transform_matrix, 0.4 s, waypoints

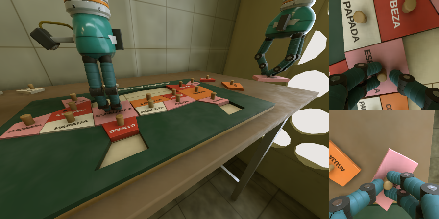R 559 -332 79, 0 0 -100, -87 -49 0, 1, tips 0 -9 146, 12 11 148, -12 7 147. L 417 116 33, 0 -1 -100, 96 27 0, 11, tips 0 16 146, 12 -12 147, -12 -13 147. Base. Head 0 28. Camera 193 0 133, 88 0 -47, 0 -100 0
right matrix: 0.495 -0.869 -0.002 0.559 -0.869 -0.495 -0.001 -0.332 -0.001 0.002 -1.000 0.079; gripper: 0.001; thumb: 0.000 -0.009 0.146; index: 0.012 0.011 0.148; middle: -0.012 0.007 0.147
left matrix: -0.275 0.962 0.000 0.417 0.962 0.274 -0.009 0.116 -0.008 -0.003 -1.000 0.033; gripper: 0.011; thumb: 0.000 0.016 0.146; index: 0.012 -0.012 0.147; middle: -0.012 -0.013 0.147
base: 0.000 0.000 0.000
head: -0.001 0.490

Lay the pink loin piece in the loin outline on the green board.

right matrix: 0.589 -0.808 -0.006 0.557 -0.808 -0.589 -0.002 -0.259 -0.002 0.006 -1.000 0.090; gripper: 0.000; thumb: 0.000 -0.004 0.144; index: 0.012 0.006 0.145; middle: -0.012 0.004 0.146
left matrix: -0.340 0.941 0.002 0.423 0.940 0.340 -0.009 0.130 -0.009 -0.001 -1.000 0.075; gripper: 0.020; thumb: 0.000 0.019 0.145; index: 0.012 -0.018 0.147; middle: -0.012 -0.020 0.147
